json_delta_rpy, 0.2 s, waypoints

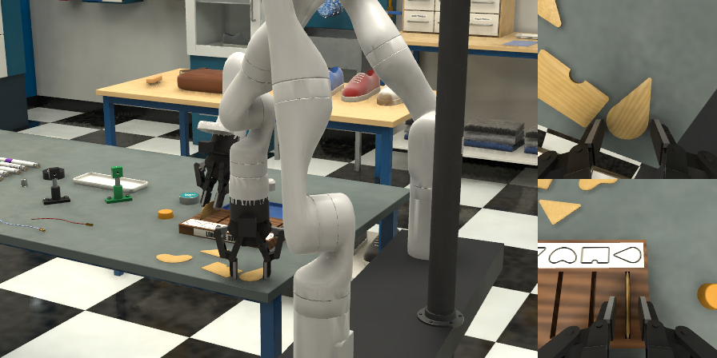R 509 -125 58, 4 50 -87, 100 -8 0, 24. L 282 142 23, 0 0 -100, -93 -36 0, 51. Camera -437 1580 672, 41 -87 -28, -91 -42 -1

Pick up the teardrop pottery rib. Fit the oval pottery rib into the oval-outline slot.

{"right": {"position": {"x": 0.1, "y": -0.4, "z": 0.3}, "grip": 0.00}, "left": {"position": {"x": -0.1, "y": 0.1, "z": 0.1}, "grip": 0.47}}
